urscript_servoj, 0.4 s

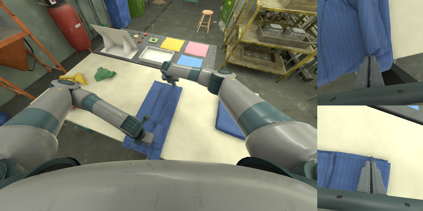R joints 68 11 -91 61 47 -81 76, 768 -137 871, 29 -33 -90, -34 -91 22, 2. L joints 65 28 -115 140 45 -73 98, 268 61 884, -7 -20 -98, -35 -91 21, 4. Torso joints 848. Base. Head 0 58. Camera 126 0 1559, 53 0 -85, 0 -100 0
servoj([1.1868, 0.1901, -1.5926, 1.0576, 0.8248, -1.4131, 1.3179]) # right
rq_move(250) # right
servoj([1.1425, 0.4943, -2.0146, 2.4443, 0.7924, -1.2782, 1.7181]) # left
rq_move(248) # left
set_torso([0.848])
set_base([0.000, 0.000, 0.0000])
set_head([-0.0016, 1.0113])

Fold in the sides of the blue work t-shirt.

servoj([1.1864, 0.1919, -1.5923, 1.0564, 0.8243, -1.4120, 1.3156]) # right
rq_move(255) # right
servoj([1.1423, 0.4909, -2.0121, 2.4427, 0.7951, -1.2785, 1.7193]) # left
rq_move(255) # left
set_base([0.000, 0.000, -0.0006])
